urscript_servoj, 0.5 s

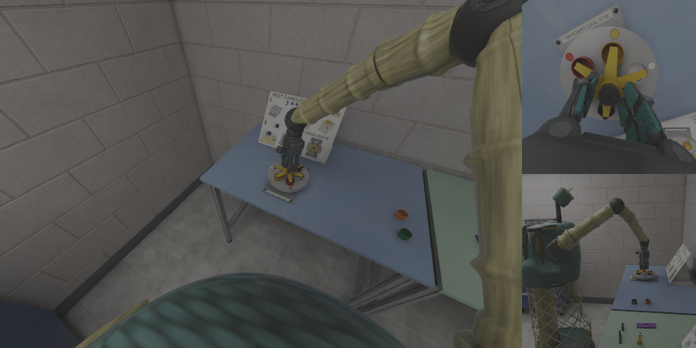R joints 127 -4 35 92 -37 -46 103, 743 110 903, 0 0 -100, 76 65 1, 44. Torso joints 615. Camera 127 27 1465, 66 24 -71, 34 -94 0
servoj([2.2097, -0.0611, 0.6136, 1.6027, -0.6485, -0.7952, 1.7937])
rq_move(155)
set_torso([0.615])

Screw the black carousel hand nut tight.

servoj([2.0955, 0.0703, 0.7928, 1.5987, -0.9222, -0.9273, 0.9174])
set_torso([0.617])
